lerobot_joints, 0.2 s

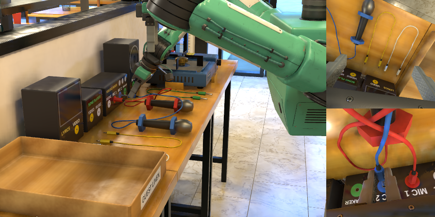R joints -48 129 27 116 66 -45 83, 605 -369 49, 49 -10 -87, 21 98 1, 13. L joints 117 15 -88 93 -63 97 -99, 500 -24 302, 0 0 -100, 0 100 0, 110. Torso joints 449. Base. Camera 397 1293 541, 5 -95 -31, -100 -5 0
{"right_j1.pos": -47.8, "right_j2.pos": 129.1, "right_j3.pos": 26.6, "right_j4.pos": 116.0, "right_j5.pos": 66.3, "right_j6.pos": -44.6, "right_j7.pos": 83.3, "right_grip.pos": 12, "left_j1.pos": 116.8, "left_j2.pos": 15.1, "left_j3.pos": -87.6, "left_j4.pos": 93.4, "left_j5.pos": -63.5, "left_j6.pos": 97.4, "left_j7.pos": -99.4, "left_grip.pos": 100, "t1.pos": 448.6, "forward.pos": 0.0, "left.pos": 0.0, "turn_left.pos": 0.0}

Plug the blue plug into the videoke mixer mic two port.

{"right_j1.pos": -48.2, "right_j2.pos": 129.4, "right_j3.pos": 26.7, "right_j4.pos": 115.2, "right_j5.pos": 66.6, "right_j6.pos": -44.2, "right_j7.pos": 83.0, "right_grip.pos": 0, "left_j1.pos": 116.8, "left_j2.pos": 15.1, "left_j3.pos": -87.6, "left_j4.pos": 93.4, "left_j5.pos": -63.5, "left_j6.pos": 97.4, "left_j7.pos": -99.4, "left_grip.pos": 100, "t1.pos": 448.6, "forward.pos": -0.1, "left.pos": 0.0, "turn_left.pos": 0.0}
